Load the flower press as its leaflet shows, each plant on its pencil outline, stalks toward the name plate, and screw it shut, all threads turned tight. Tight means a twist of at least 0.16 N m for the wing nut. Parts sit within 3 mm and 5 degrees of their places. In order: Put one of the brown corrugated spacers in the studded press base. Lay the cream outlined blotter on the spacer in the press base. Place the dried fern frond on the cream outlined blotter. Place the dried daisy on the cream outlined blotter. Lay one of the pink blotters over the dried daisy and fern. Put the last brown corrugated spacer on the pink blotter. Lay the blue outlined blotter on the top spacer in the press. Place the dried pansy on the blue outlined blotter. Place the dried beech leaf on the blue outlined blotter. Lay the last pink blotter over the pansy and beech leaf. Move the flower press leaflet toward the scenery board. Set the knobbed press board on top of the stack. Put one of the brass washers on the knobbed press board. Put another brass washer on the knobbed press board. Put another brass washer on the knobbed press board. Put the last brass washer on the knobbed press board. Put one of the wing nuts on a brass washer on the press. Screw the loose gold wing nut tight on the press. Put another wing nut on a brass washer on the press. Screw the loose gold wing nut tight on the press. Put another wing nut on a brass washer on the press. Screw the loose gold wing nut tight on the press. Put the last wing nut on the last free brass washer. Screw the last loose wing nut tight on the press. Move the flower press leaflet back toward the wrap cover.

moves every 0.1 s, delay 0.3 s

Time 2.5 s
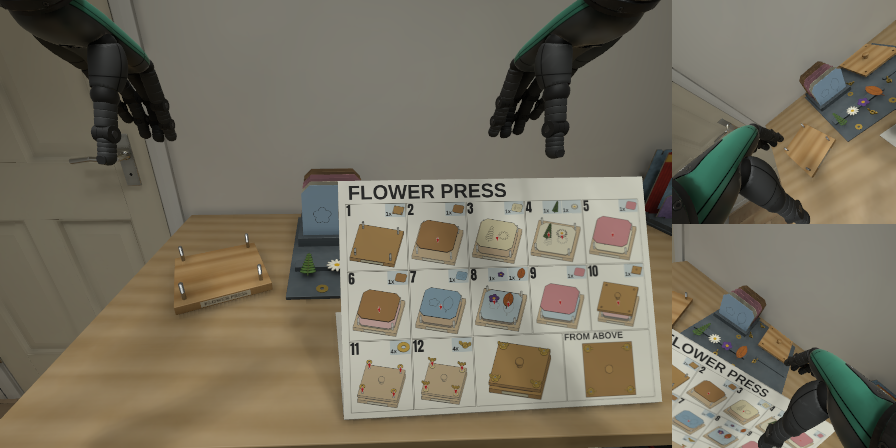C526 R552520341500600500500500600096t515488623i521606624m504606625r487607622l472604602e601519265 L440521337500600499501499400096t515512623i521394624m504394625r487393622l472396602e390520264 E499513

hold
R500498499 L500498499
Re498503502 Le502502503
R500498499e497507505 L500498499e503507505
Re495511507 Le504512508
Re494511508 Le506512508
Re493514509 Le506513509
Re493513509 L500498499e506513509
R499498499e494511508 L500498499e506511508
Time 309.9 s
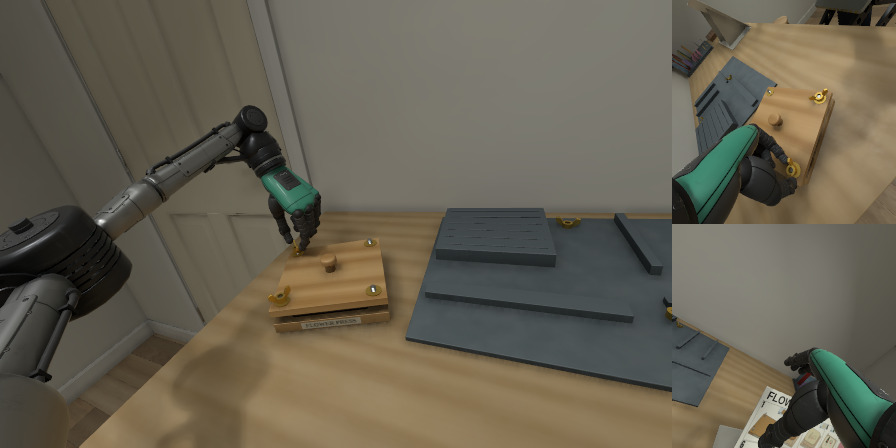C525 R609501233526591533556458571096t515488623i521606624m504606625r487607622l472604602e595532145 L463566376482598510416479550009t514470624i515436625m507457574r490459566l479460560e415531316 E539511

L499494503500436499500e475505484
L499496503500437499500e480505486
L498499502500437500500e486505490
L498499501500437500500
L497499501500437499500
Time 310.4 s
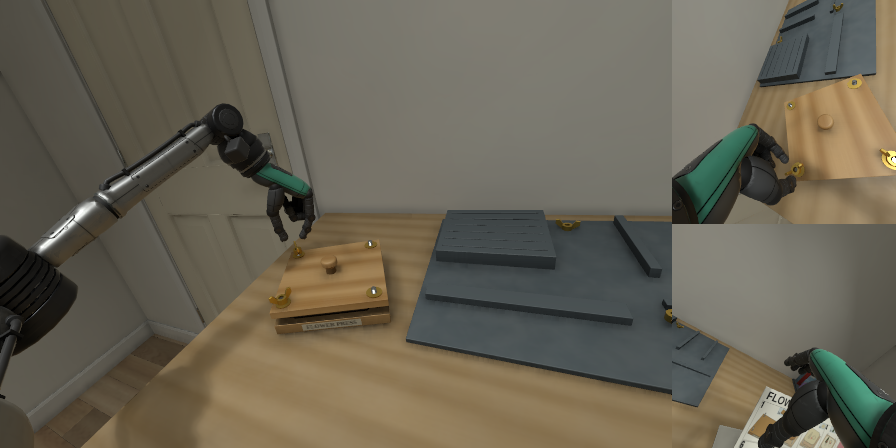C525 R610502233526591533556458571096t515488623i521606624m504606625r487607622l472604602e595533146 L463563377482598489417479449010t514471625i515435626m507457574r490459566l479460560e402534309 E539511

L497500500500437499500
L497501500500437500500e511493507
L498500499499437501500
L498500499499437500500e521487511
L498503497499436500500
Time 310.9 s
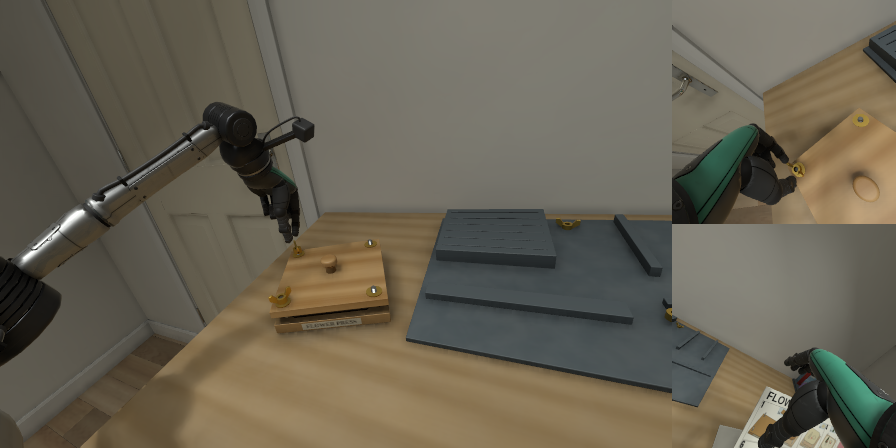C525 R610502233526591533556458571096t515488623i521606624m504606625r487607622l472604602e595533146 L463563377502598479506479402010t514471625i515435626m507457574r490459566l479460560e402534308 E539511

L498505498499440501500
L499511498499461501500
L499517499499487501500
L499513500499521501500e490504494
L501505501500546500500e479507489
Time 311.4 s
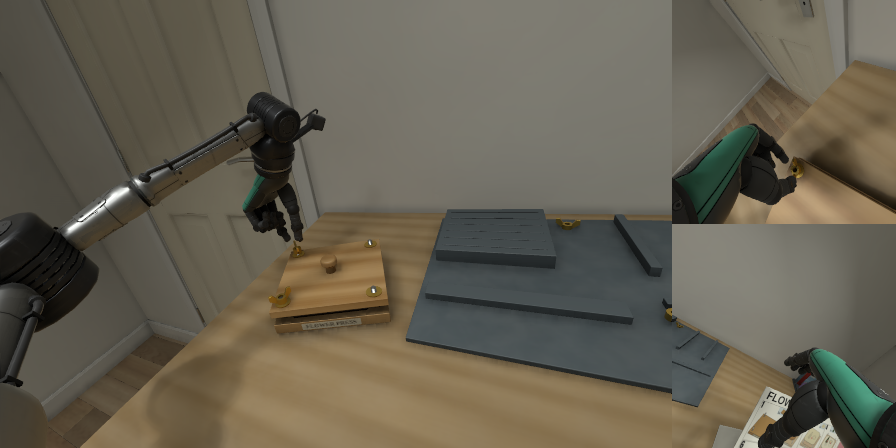C525 R610502233526591533556458571096t515488623i521606624m504606625r487607622l472604602e595533145 L462565377518598490584479450010t514471625i515435626m507457574r490459566l479460560e412530314 E539511

L502499501500560500500e475509485
L502500501500564500500
L502499501501564501500
L502499500501564500500t498499499i500501499
L502500499501564500500
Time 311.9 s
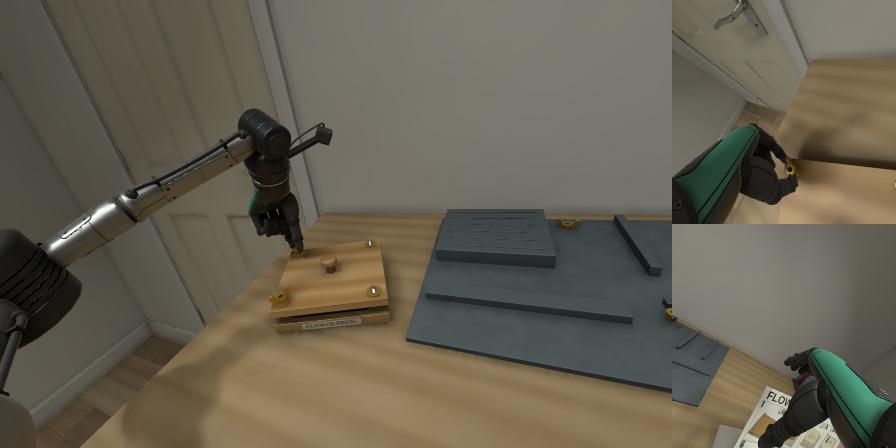C525 R610501233526591533556458571096t515488623i521606624m504606625r487607622l472604602e595532146 L462568377507598479532478408010t516471625i515435626m507457574r490459566l479460560e403533310 E539511

L502500499500564500500i500502499
L502499499500564500500e502498502
L502499499500564499500t498500500
L502499498500564499500t497500500i500502500
L501500497500564499500e520493514
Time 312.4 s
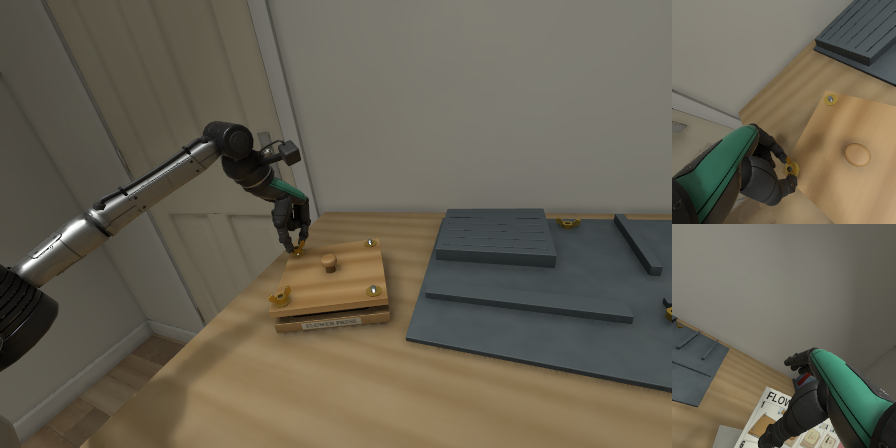C525 R610501233526591533556458571096t515488623i521606624m504606625r487607622l472604602e595533145 L463568377484597484434478429010t516470624i515435625m507457574r490459566l479460560e400536307 E539511

L501500497500564499500
L501499497500563499500
L500500497500563500500e534492517
L500500497500560500500
L500500498500540500500
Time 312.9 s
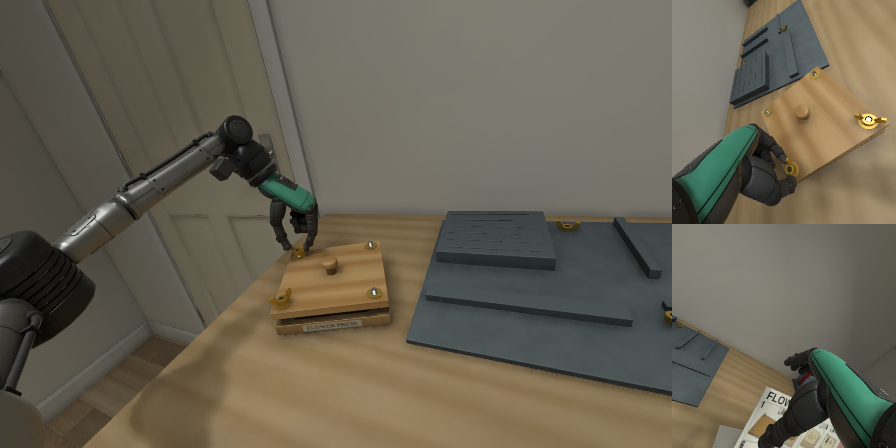C525 R610502233526591533556458571096t515488623i521606624m504606625r487607622l472604602e595533145 L463569377480598506406479526010t515471624i515436625m507457574r490459566l479460560e411534314 E539511

hold
Lt499498500
Li500499500
hold
hold
